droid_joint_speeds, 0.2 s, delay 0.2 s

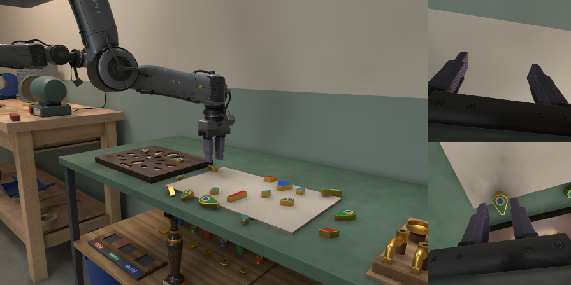R joints 6 6 11 78 -48 -84 -47, 442 -299 53, 0 0 -100, -99 11 0, 35. L joints -40 -6 6 135 -10 -15 -3, 414 246 340, 98 -3 -17, 4 100 4, 94. Torso joints 612. Base. Camera -305 -985 323, 72 66 -21, 68 -74 1

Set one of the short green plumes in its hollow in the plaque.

[0.00, 0.11, -0.16, -0.14, 0.12, 0.19, 0.02, 0.62, 0.00, 0.00, 0.00, 0.00, 0.00, 0.00, 0.00, 0.00, 0.000, 0.000, 0.000, 0.00]
